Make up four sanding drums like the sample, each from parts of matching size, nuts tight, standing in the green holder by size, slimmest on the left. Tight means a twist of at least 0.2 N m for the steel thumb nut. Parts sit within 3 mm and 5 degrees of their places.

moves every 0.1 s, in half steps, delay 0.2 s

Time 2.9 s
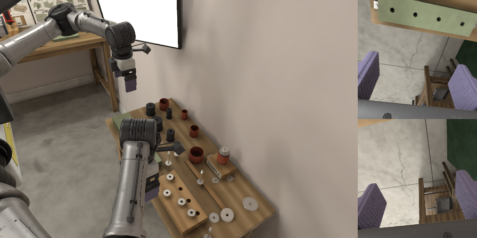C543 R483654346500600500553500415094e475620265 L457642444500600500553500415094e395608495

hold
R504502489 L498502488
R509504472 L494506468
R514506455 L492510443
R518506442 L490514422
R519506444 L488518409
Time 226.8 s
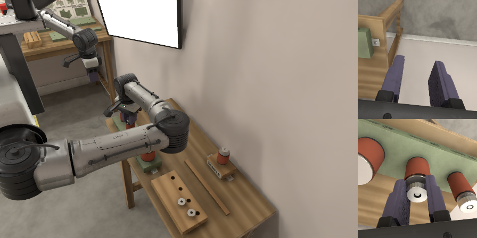C543 R457692446500600500417500556024e501636378 L411671490500600500453500588035e338613524

R502500500500614500500
R502500500500614500500
R502500500500612500500e498508500
R502500500500612500500
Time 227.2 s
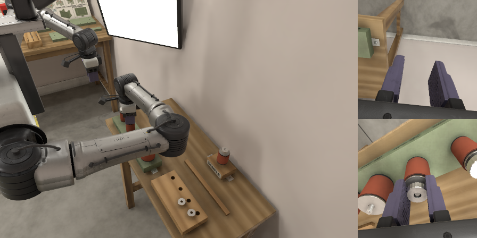C543 R457692446499600500486500599024e501640377 L411671490500600500453500588035e338613524

R502500500500614500500
R502500500498614500500
R500500500498614500500
R500500498498614498500
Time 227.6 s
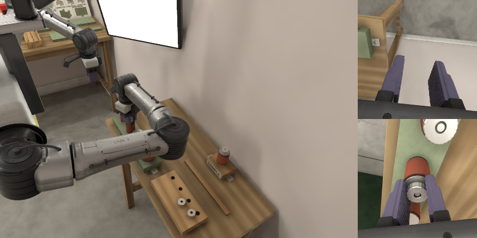C543 R457692446499600501563500577024e501642376 L411671490500600500453500588035e338612524

R500500498500612500500e498512498
R500500498500612500500
R500500498498614500500
R500500500498614500500
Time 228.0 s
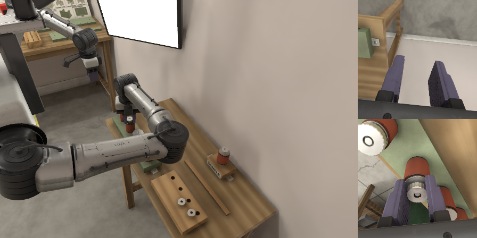C543 R457692446500600501600500495024e500647376 L411671490500600500453500588035e338612524

R500500498500612500500e496514501
R500500498500612500500
R500500498500614502500
R500500500500614502500
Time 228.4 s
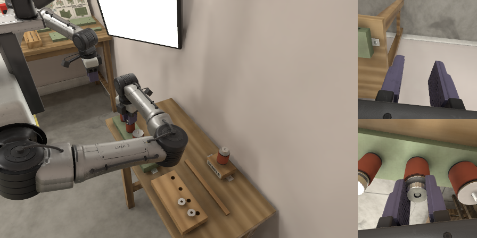C543 R457692446500600500572500430024e499650376 L411671490500600500453500588035e338612524

R500500500500612500500
R500500500500612500510e492522499
R500500500500614500500
R500500500500606500500
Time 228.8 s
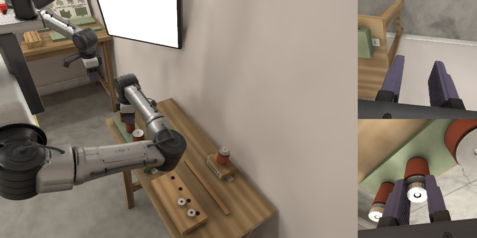C543 R457692446500600500487500401024e497656375 L411671490500600500453500588035e338612524

R500502500500566500500
R500500500500526500500
hold
hold
